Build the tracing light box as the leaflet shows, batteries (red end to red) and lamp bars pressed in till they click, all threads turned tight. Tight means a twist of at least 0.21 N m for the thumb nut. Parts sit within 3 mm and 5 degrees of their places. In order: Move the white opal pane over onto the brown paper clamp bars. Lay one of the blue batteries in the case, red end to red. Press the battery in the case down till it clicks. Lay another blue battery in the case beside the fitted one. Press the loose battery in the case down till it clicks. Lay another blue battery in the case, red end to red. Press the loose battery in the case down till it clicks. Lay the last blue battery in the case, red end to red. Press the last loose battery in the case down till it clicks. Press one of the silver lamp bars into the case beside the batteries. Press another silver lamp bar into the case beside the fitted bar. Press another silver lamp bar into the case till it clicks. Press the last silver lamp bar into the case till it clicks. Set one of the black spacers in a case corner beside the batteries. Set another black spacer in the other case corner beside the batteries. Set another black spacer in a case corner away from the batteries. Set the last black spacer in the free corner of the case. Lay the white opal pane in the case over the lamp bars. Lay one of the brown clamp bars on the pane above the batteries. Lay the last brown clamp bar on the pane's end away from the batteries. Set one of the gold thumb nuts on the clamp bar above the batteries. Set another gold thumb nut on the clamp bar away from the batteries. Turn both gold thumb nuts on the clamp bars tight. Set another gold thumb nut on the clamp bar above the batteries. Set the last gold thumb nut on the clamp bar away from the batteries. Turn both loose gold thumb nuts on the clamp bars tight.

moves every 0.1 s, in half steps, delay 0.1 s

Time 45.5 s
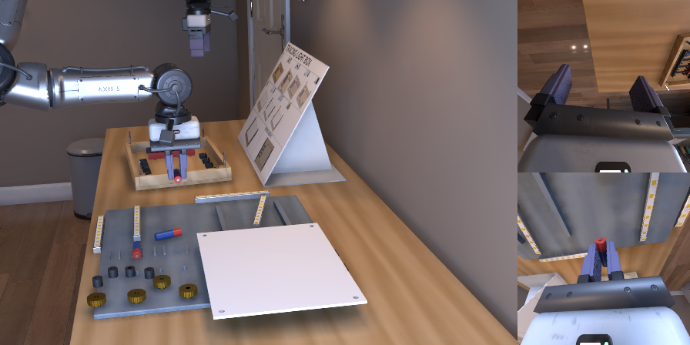C518 R456606585500600500402500481013e379553562 L456574766500600500491500400094e419480820

R486500611
R485500609502498499500
R485500609503496500500
R483500611
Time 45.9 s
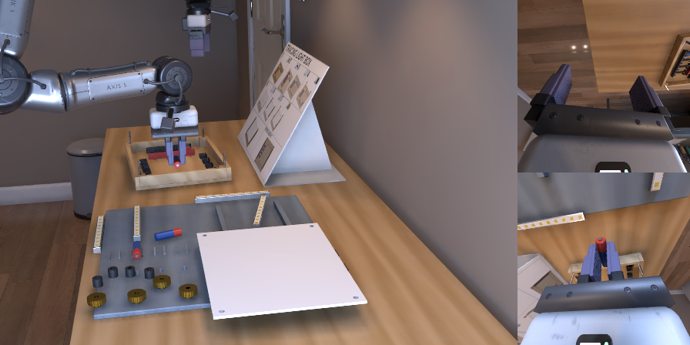C518 R454606605500600500402500480013e380558571 L456574766500600500491500400094e419479820

R488500610500498500500e511526568
R485500612e511524568
R484500608500498500500
R485500609
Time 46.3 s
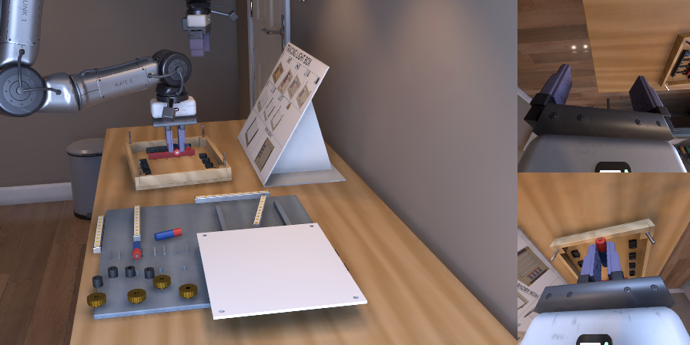C518 R451606629500600500402500478013e382563586 L456574766500600500491500400094e419479820

R483500611500498500500
R483500611e512512575
R483500611501498502500e513508574
R485500609e513504577
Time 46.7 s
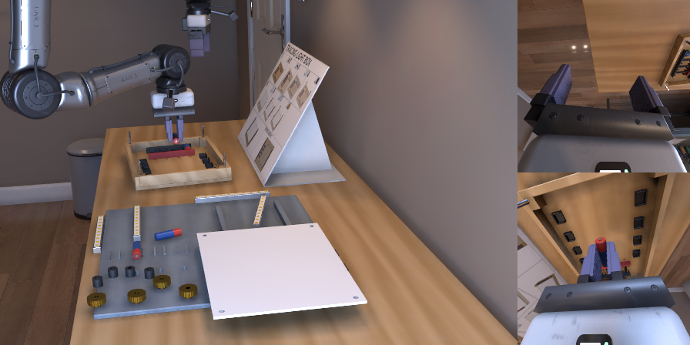C518 R447607655500600500403500477013e384567606 L456574766500600500491500400094e419480820

R485500609502498499500e511500578
R485504607502496499500e512498575
R487522590e510496564
R491542572e512496550
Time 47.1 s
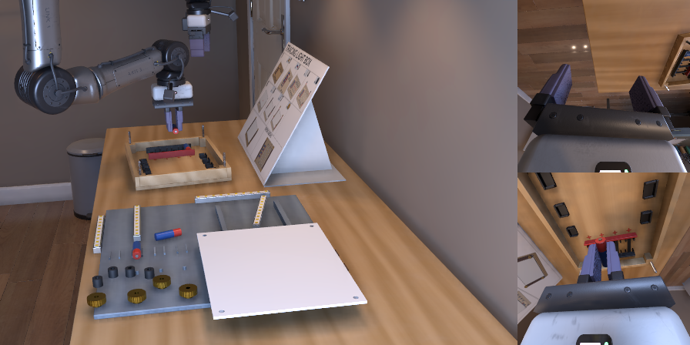C518 R445607675500600500403500475013e386567618 L456574766500600500491500400094e419479820

R494552541
R497550515
R498532501
hold
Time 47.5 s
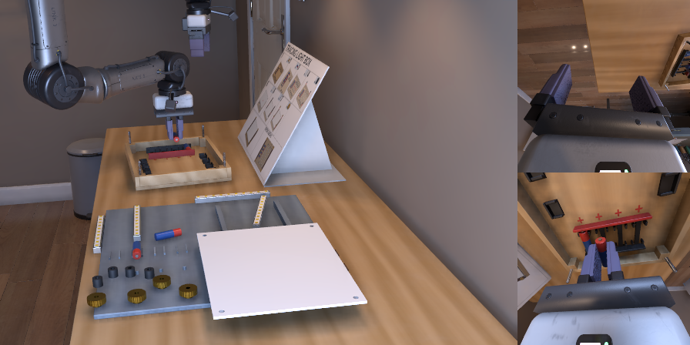C518 R443618685500600500403500475013e388567625 L456574766500600500491500400094e419479820

hold
hold
hold
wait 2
R500510500
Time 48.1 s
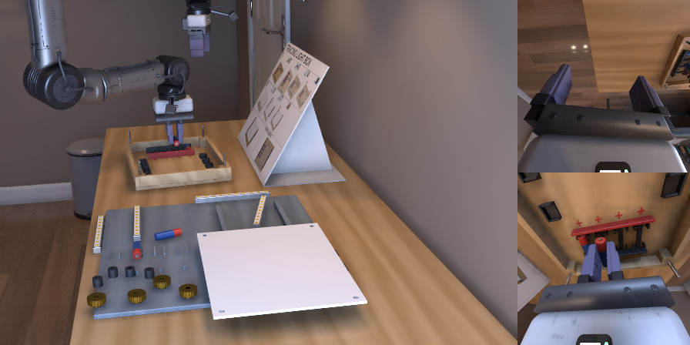C518 R443618685500600501403500475013e388567625 L456574766500600500491500400094e419479820

R500520500499500498500
R500524500
R500520500
R502520499
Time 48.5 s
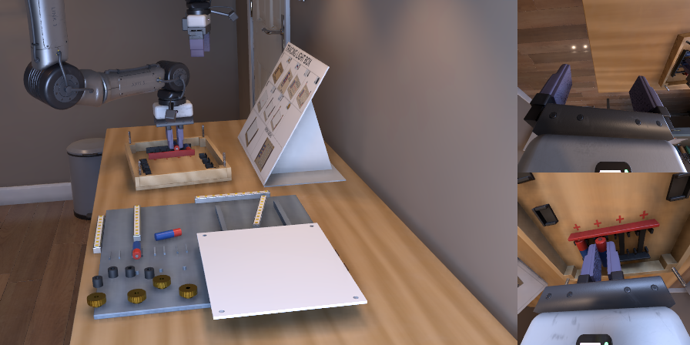C518 R443622685500600500403500475013e388566625 L456574766500600500491500400094e419479820

R502518499
R499512498
R499504498498500501510
R499502498500500500507
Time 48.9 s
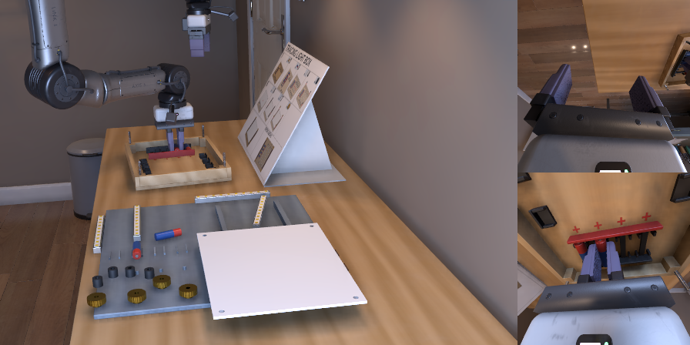C518 R444623685500600500403500475013e388566626 L456574766500600500491500400094e419480820

L500500500
hold
hold
hold
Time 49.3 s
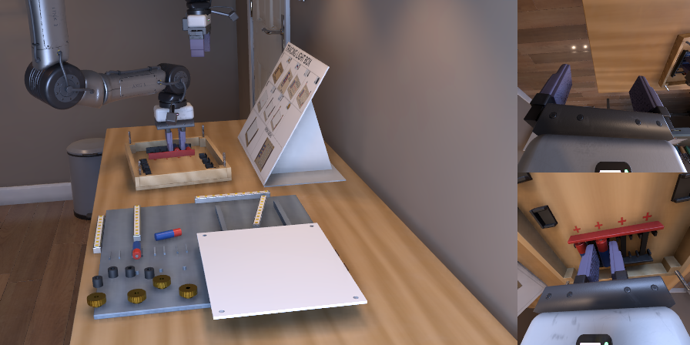C518 R444623685500600500403500475020e388566626 L456574766500600500491500400094e419480820

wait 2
R499494498
R499484498
R499478498
R500480500e503500495
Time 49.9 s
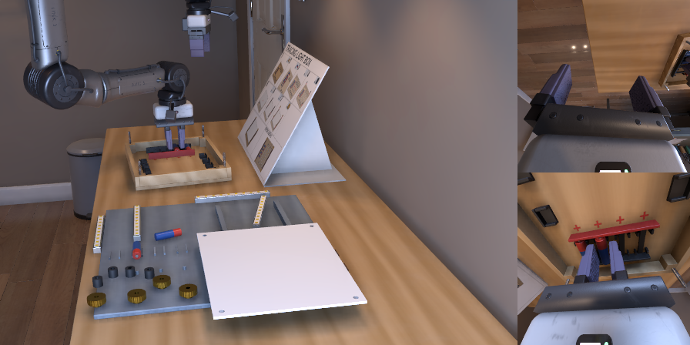C518 R443620685500600500403500475020e388566626 L456574766500600500491500400094e419480820

R500488500e505500496
hold
R500500500
R500500500500500500480
hold
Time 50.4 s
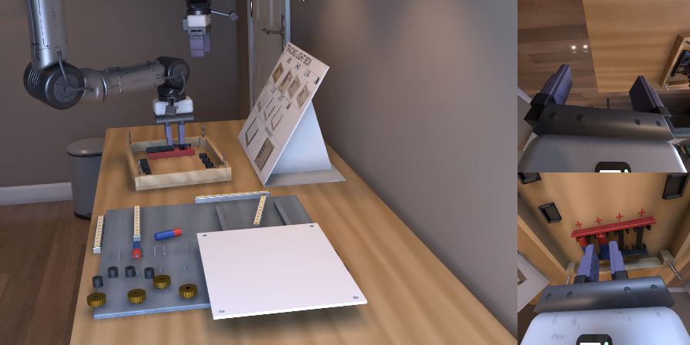C518 R443619685500600500403500475020e388566625 L456574766500600500491500400094e419479820

R500500500
hold
hold
hold
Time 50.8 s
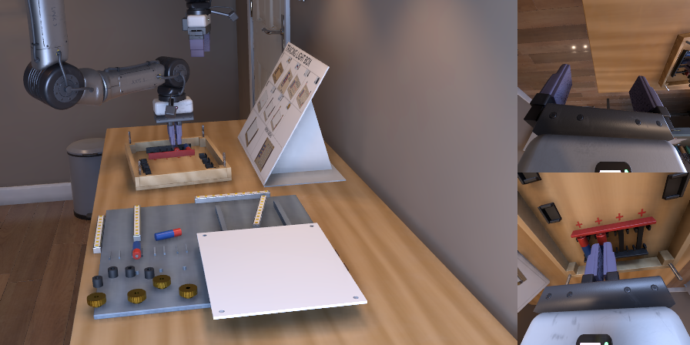C518 R444619685500600500403500475000e388566625 L456574766500600500491500400094e419479820

hold
hold
R500510500
R500520500
R500526500
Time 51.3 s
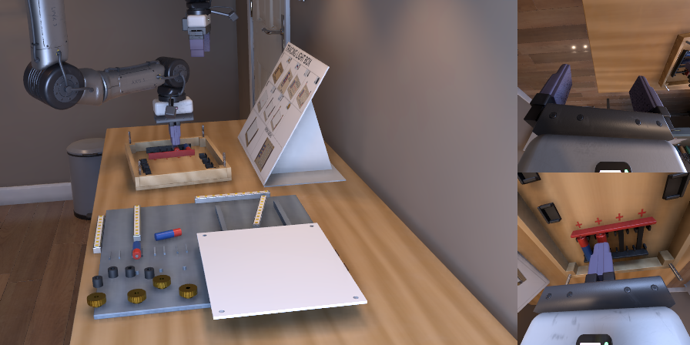C518 R443620685500600500403500475000e388566625 L456574766500600500491500400094e419479820

R500524500
R499520498
hold
hold
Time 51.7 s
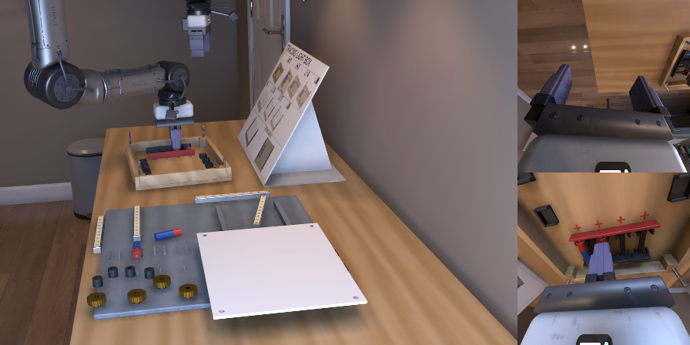C518 R444622685500600500403500475000e388566625 L456574766500600500491500400094e419479820

R499500498
R499476498
R500438490e495500494
R501414479500500500510e493502485
R502434445500500500506e487504462
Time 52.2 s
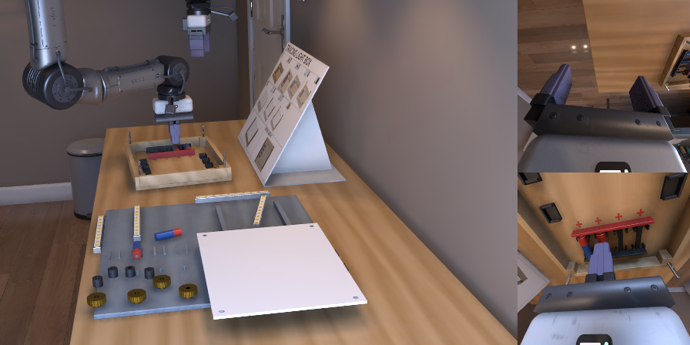C518 R444613684500600500403500475000e387567624 L456574766500600500491500400094e419480820

R500468413498502501507e480504437
R499490390e478500421
R501498389500502500506e477498416
R501500392500502500500e477494416
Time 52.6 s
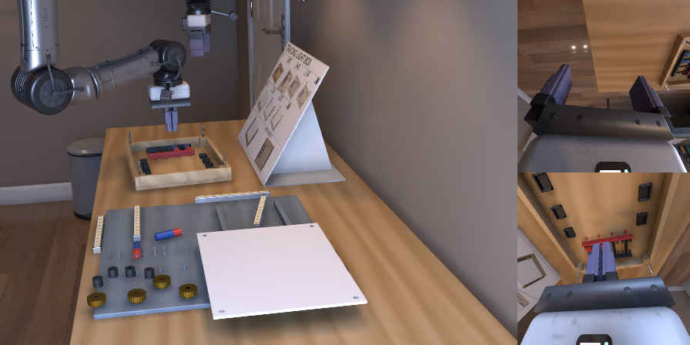C518 R444606665500600500403500476006e382567609 L456574766500600500491500400094e419479820

R499502390500502500503e479490417
R502500391e481486418
R502500391e479482419
R501500392498502501500e480478421
